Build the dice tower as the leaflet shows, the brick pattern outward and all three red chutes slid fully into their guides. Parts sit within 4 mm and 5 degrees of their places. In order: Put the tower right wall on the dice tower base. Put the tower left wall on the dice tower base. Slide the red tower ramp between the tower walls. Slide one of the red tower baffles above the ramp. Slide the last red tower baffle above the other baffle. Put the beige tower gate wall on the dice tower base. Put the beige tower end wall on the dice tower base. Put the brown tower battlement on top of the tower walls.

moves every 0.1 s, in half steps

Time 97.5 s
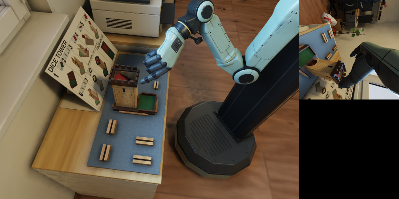C557 R499631372425565508489499401075t519493648i520620650m508553589r486548579e602650389

Rt500498500i500502500
R498500499500500500500
R500500500
hold
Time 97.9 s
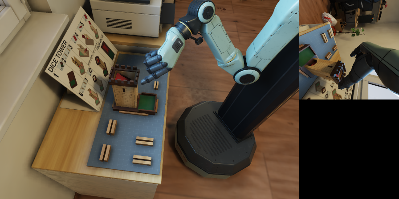C557 R499631372424565508488499401076t519492648i520621650m508553589r486548579e603650389

hold
hold
hold
hold
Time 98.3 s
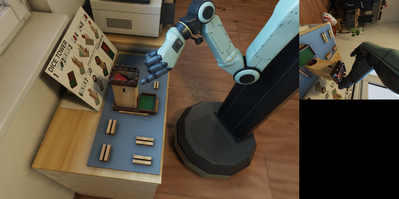C557 R499631372424565508488499401076t519492648i520621650m508553589r486548579e603650389

hold
hold
hold
hold
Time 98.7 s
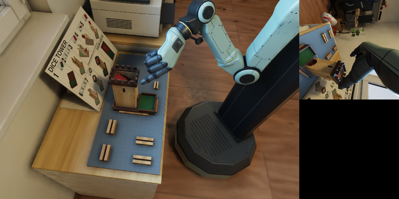C557 R499631372424565508489499401076t519492648i520621650m508553589r486548579e603650389

hold
hold
hold
hold
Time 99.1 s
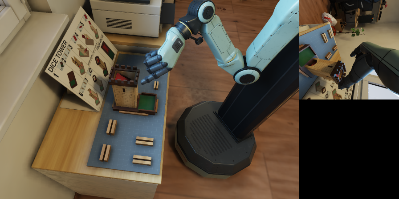C557 R499631372424565508489499401076t519492648i520621650m508553589r486548579e603650389

done
